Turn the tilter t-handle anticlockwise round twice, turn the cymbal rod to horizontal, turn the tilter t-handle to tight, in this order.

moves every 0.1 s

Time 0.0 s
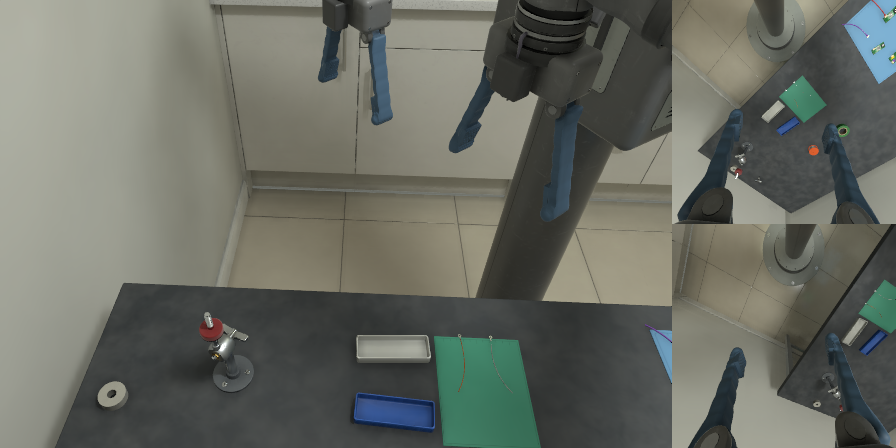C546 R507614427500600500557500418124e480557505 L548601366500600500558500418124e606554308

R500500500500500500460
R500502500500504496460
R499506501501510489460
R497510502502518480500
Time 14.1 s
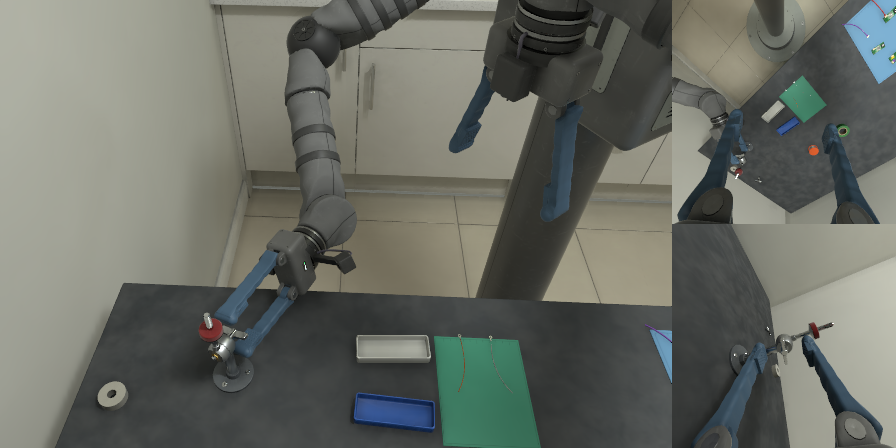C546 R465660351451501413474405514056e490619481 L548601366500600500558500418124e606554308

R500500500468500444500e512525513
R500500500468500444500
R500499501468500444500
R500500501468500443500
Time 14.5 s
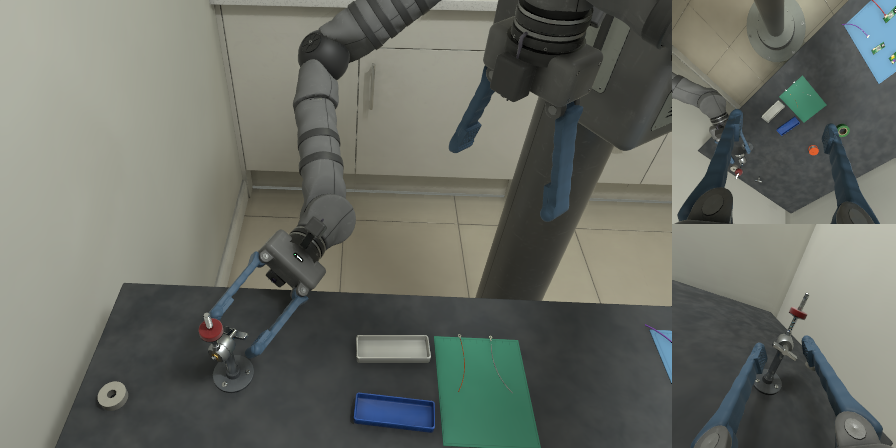C546 R465660351451501413423453543056e494628485 L548601366500600500558500418124e606554308

R500500500468500443500
R500500500468500443500e519525508
R500500500468500444500e520525506
R500500500468501443500e522525505
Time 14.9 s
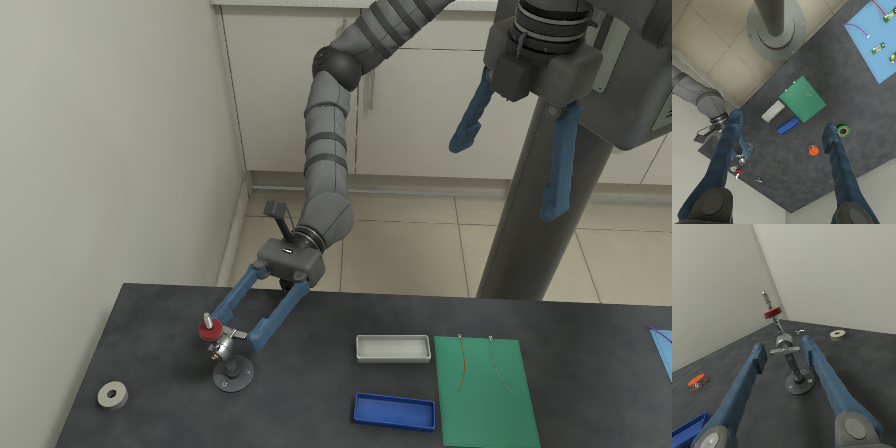C546 R465660351452501412416529546056e500637488 L548601366500600500558500418124e606554308

R500500500468501443500e525526504
R500500500468501443500e527527502
R500500501468500444468e529527501
R500500501468500444500e532526499
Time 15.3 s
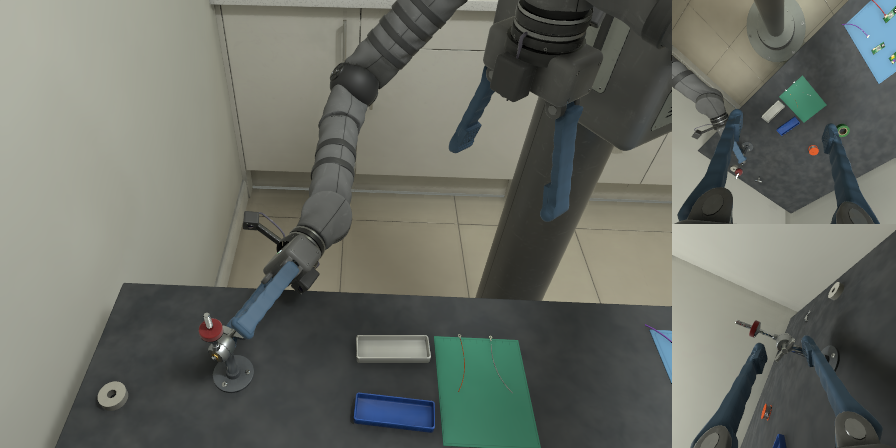C546 R465660351451501413459588523056e509646489 L548601366500600500558500418124e606554308

R500500501469500446500e532525497
R500500500478501462500
R500500500
hold
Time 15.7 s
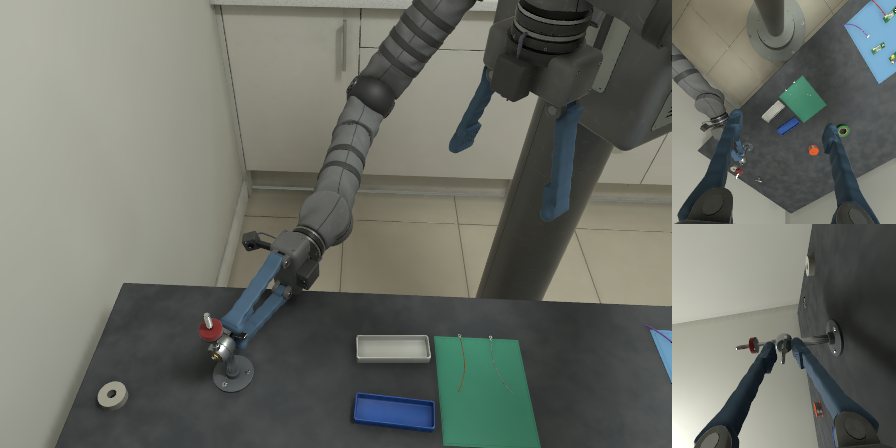C546 R465660351451500413500600500024e518652488 L548601366500600500558500418124e606554308

R501500500499500499476
hold
hold
hold
R500499500502500503500
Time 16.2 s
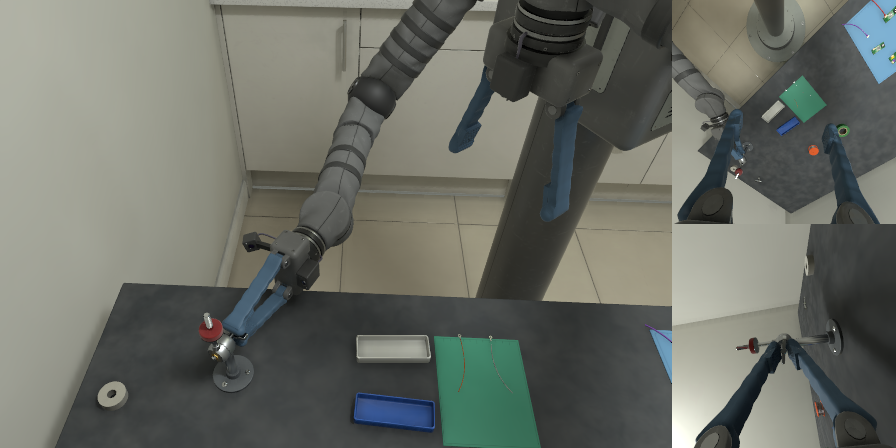C546 R465660351451500413500600500010e518653488 L548601366500600500558500418124e606554308

R500499500511500519500
R501499500521500538500
R501499500529500552500
R501499500532499556500
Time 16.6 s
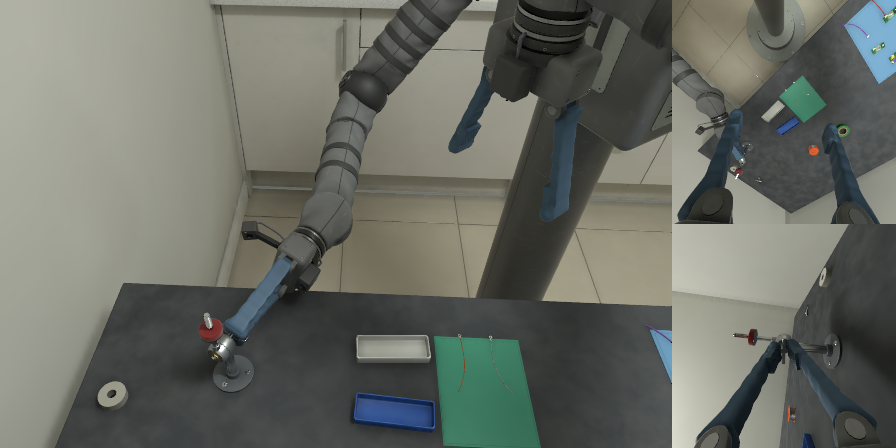C546 R465660351451500413466592519010e512649489 L548601366500600500558500418124e606554308

R501499500532499557500
R501499500532499557500e470470498
R501499499532499557500
R501499499532500557500
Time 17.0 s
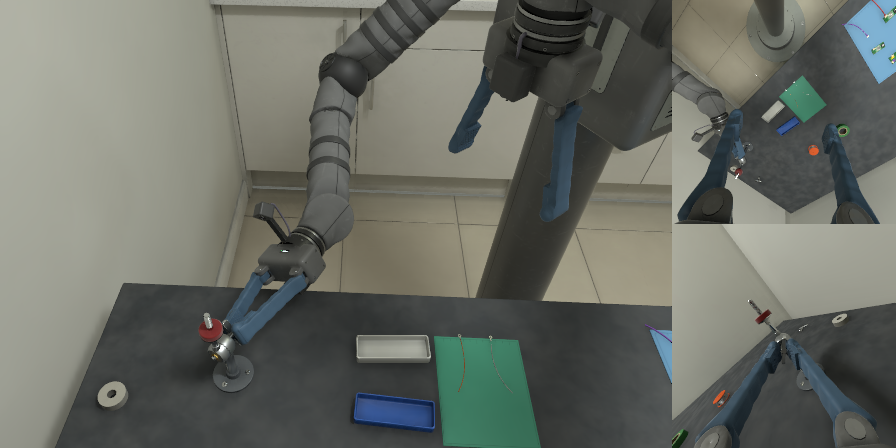C546 R464660351451500413419538545010e502639489 L548601366500600500558500418124e606554308

R501499499532500557500
R501498499532499557500
R501498499533499557500e480471490
R502498499533499557500e481470488
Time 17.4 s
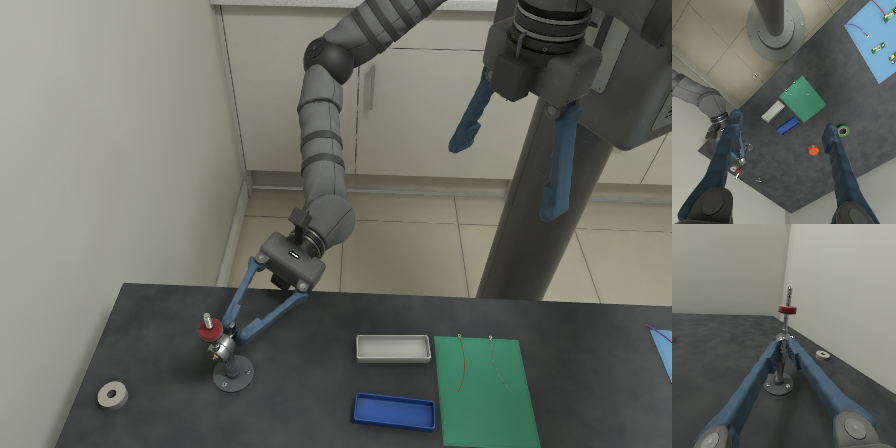C546 R464660351451500413419462545010e495630486 L548601366500600500558500418124e606554308

R502499499532499558500e483471487
R502499499532499558500e486472486
R502499499532499557500e487473485
R502499499531499554540e489474485
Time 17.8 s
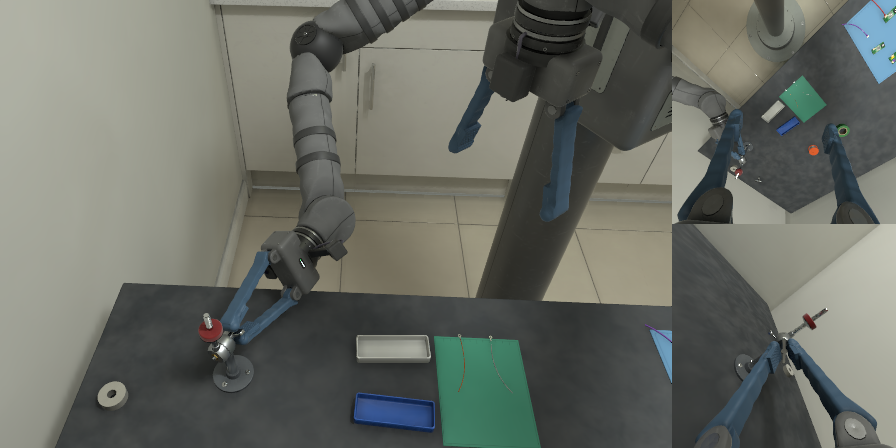C546 R464660351451500413467407519010e490621482 L548601366500600500558500418124e606554308

R502499499522500538540e493481488
R502499499512500520540
R500500499504500506540
R499501500501500501517
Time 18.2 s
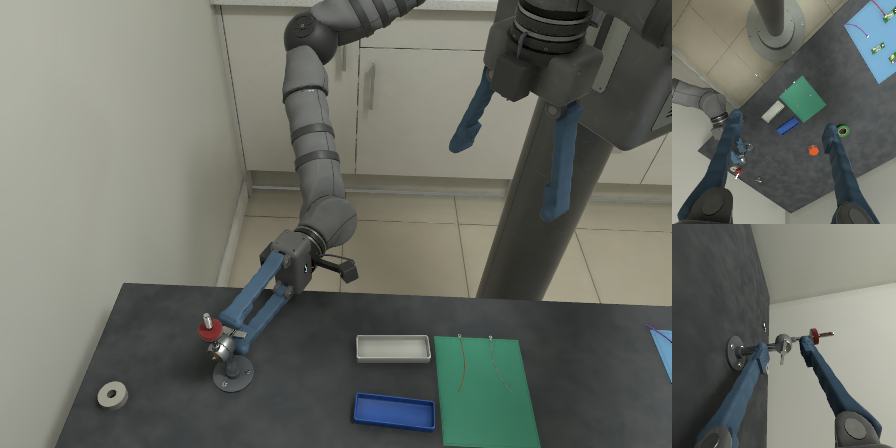C546 R465660351451500413500400500049e488616479 L548601366500600500558500418124e606554308

hold
hold
hold
R500500500498500497500
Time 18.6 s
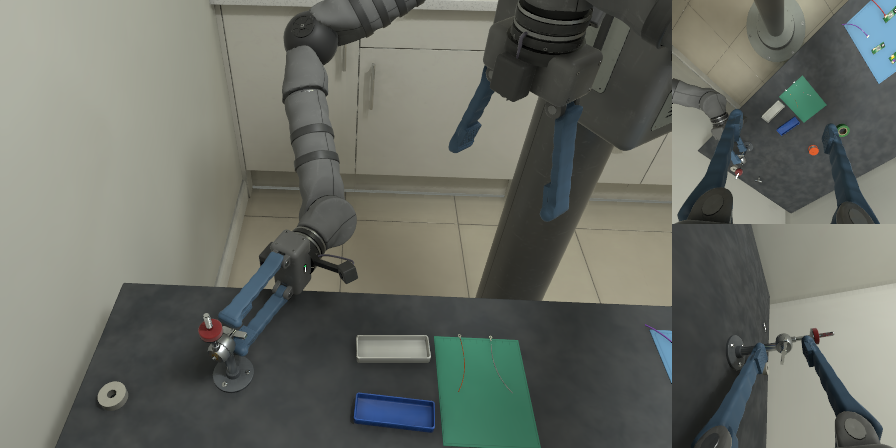C546 R465660351451500413500400500056e488616479 L548601366500600500558500418124e606554308

R500500500489500481500
R500500500479500462500
R500500500471500449500
R500499500468500444500
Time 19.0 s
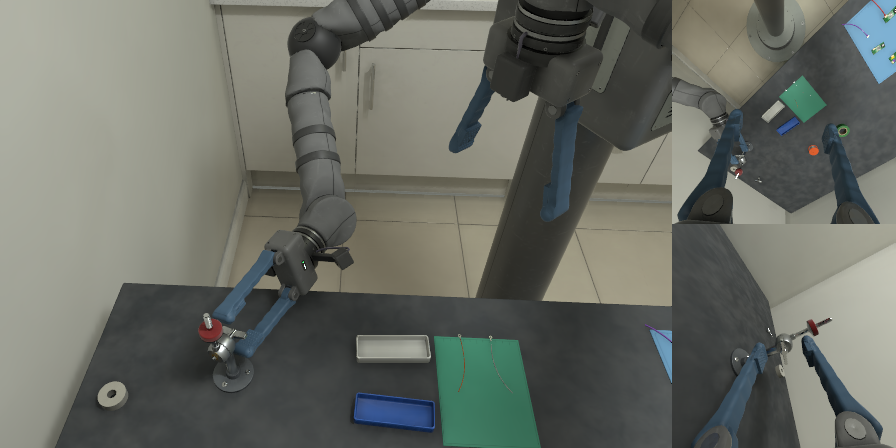C546 R465660351451500413466408519056e490621482 L548601366500600500558500418124e606554308

R500500500468500443500
R500500501468500443500e514524512
R500500501468500444500e515524510
R500500500468500444500e517524509
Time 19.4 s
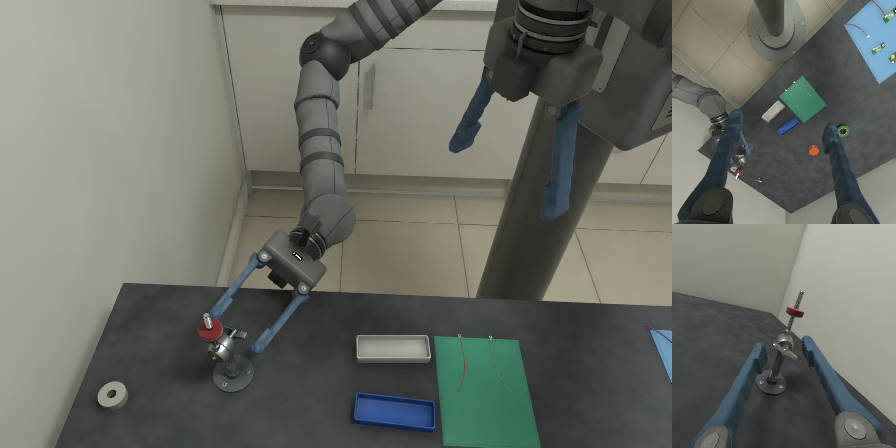C546 R465660351451501413419462545056e495630486 L548601366500600500558500418124e606554308

R500500500468500443500e519526508
R500500500468500443500e521526507
R500500500468500443500e523526506
R500500500468500444500e525527504
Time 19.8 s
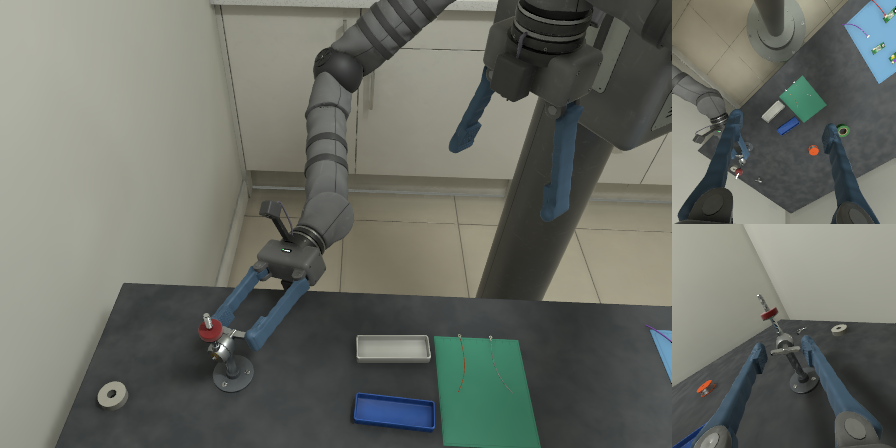C546 R465660351452501413420539545056e502639489 L548601366500600500558500418124e606554308

R500500501468501443500e527527503
R501500501468501443468e529527501
R501500500468501443500e531526499
R500500500469500447500e531524497
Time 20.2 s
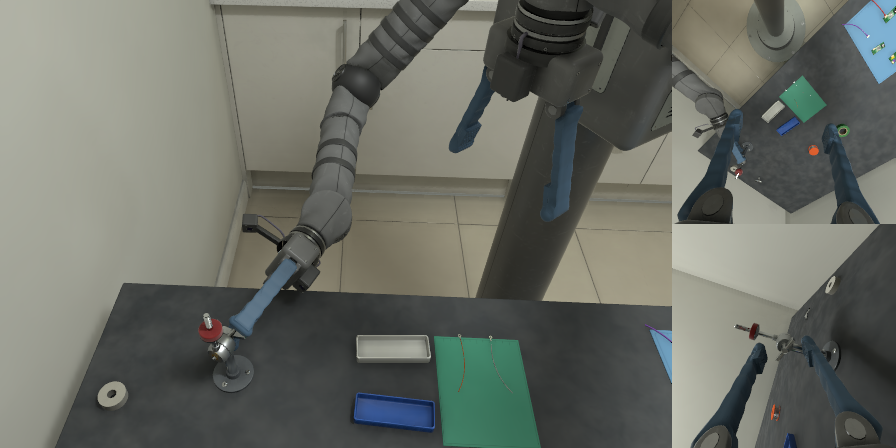C546 R465660351451501413468593519056e511648489 L548601366500600500558500418124e606554308

R500500500478500463500e523517497
R500500501489500481500e513509498
Re505503499
R500500500500500499476
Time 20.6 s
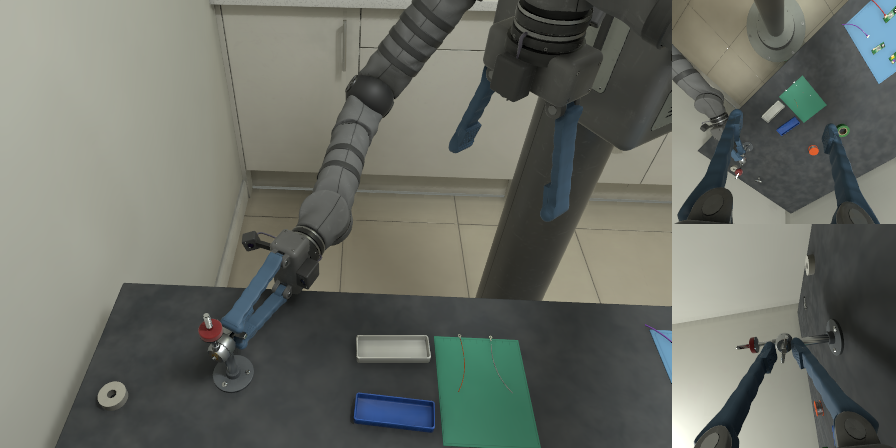C546 R465660351452500412500600500024e517652489 L548601366500600500558500418124e606554308

hold
hold
hold
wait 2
R500499500510500518500
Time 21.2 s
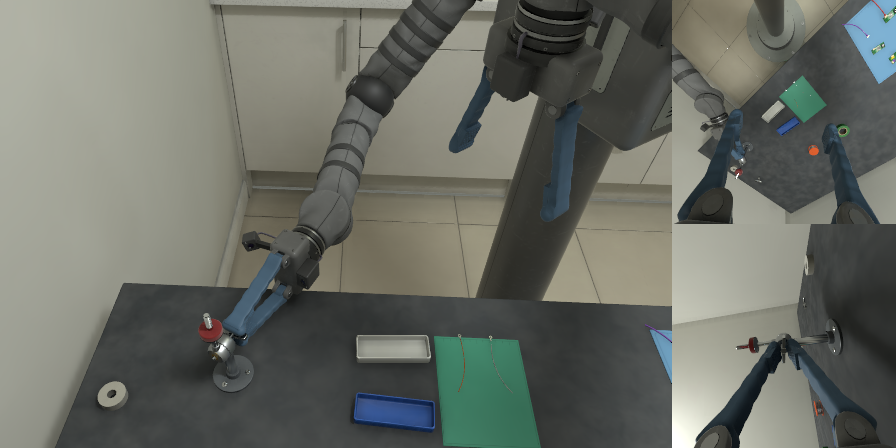C546 R465660351452500412500600500010e517652489 L548601366500600500558500418124e606554308

R500499500520500537500
R500499500528500551500
R500499500530500555500
R500499499531500555500e469472499
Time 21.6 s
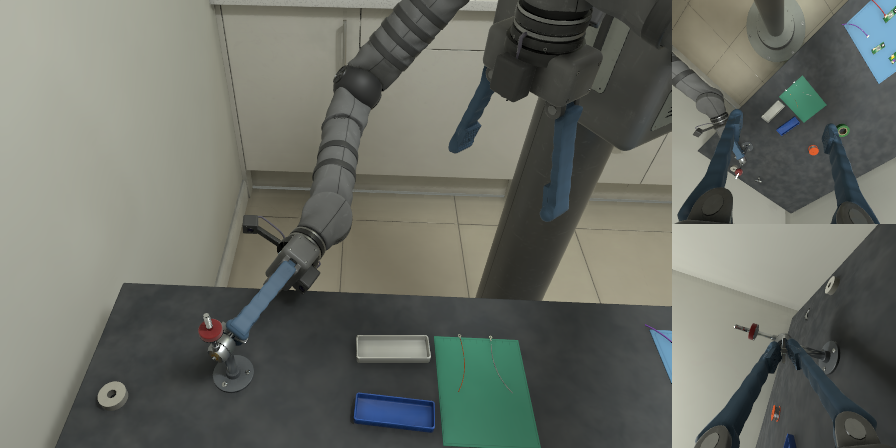C546 R465660351451500413453584527010e510646489 L548601366500600500558500418124e606554308

R500499499531500555500
R500498499531499554500
R501498499531499555500
R501498499531499555500
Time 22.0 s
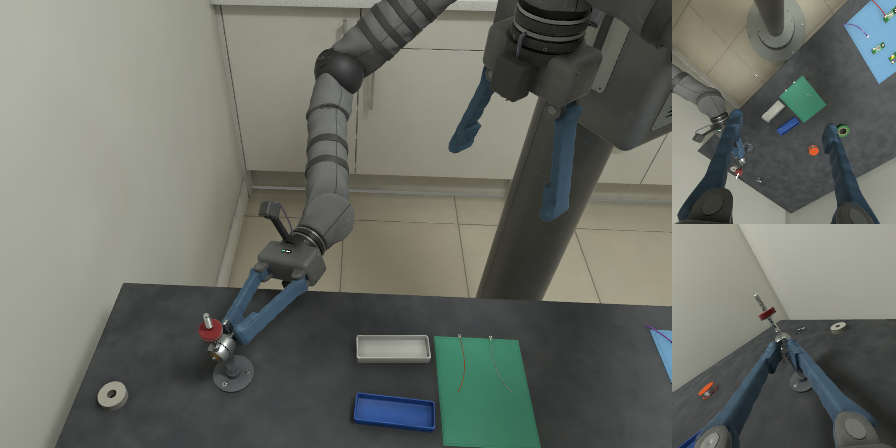C546 R465660351451500413415524548010e500637488 L548601366500600500558500418124e606554308

R501498499530499555500
R501498499530499555500e481473490
R501498499530499555500e482472489
R502498499531500555500e483472487
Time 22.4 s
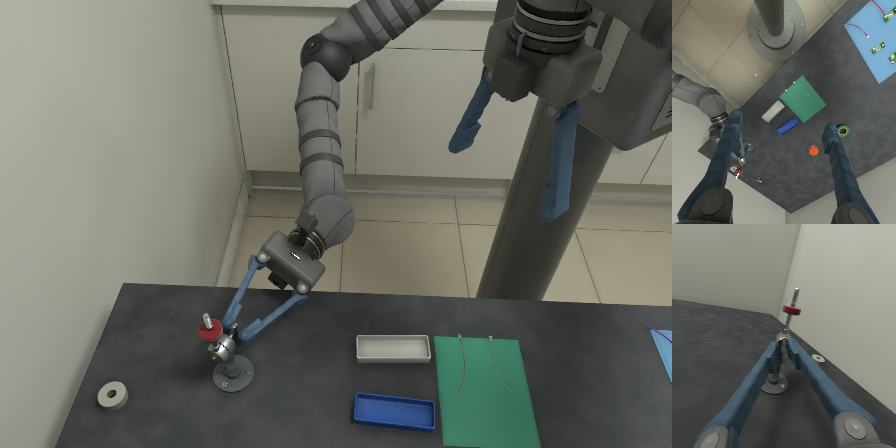C546 R464660351451500413421459545010e494628486 L548601366500600500558500418124e606554308

R502498498531500554500
R502498498531500554500
R502499498531499555500
R502499498531499555500
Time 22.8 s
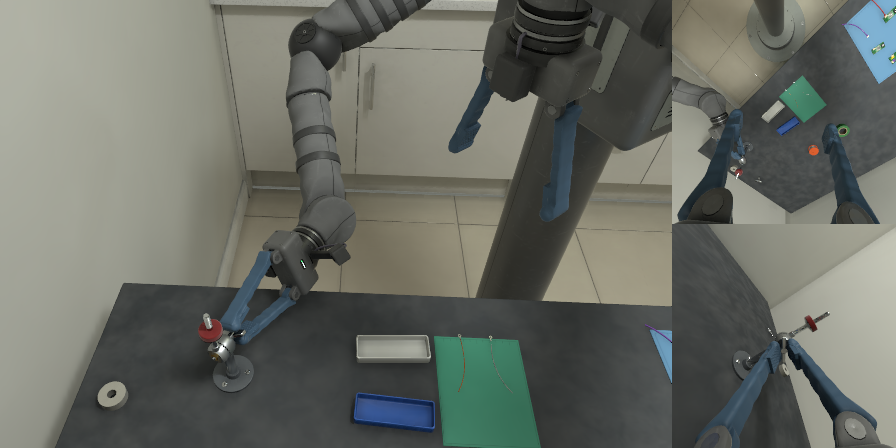C546 R464660351450500413475404515010e490620481 L548601366500600500558500418124e606554308

R502499498529499552540
R502499498521499536540
R502500498511499518540
R501500499504500505540
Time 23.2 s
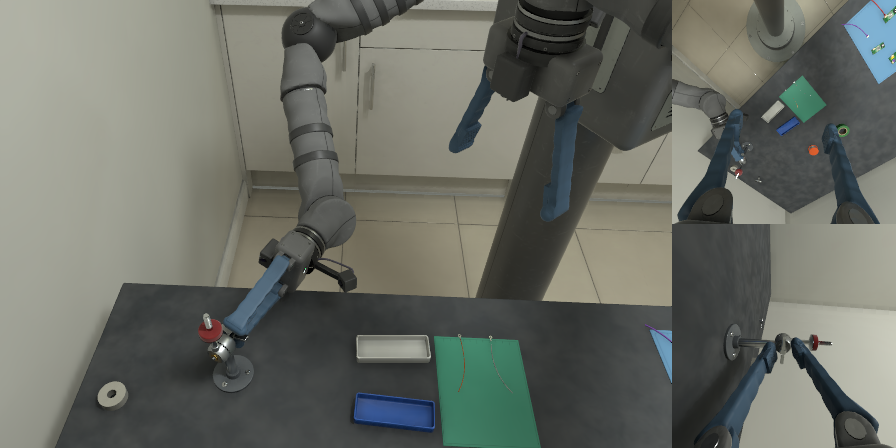C546 R465659351451499413522403488036e488614477 L548601366500600500558500418124e606554308

R500501500501500500520
hold
hold
hold
hold
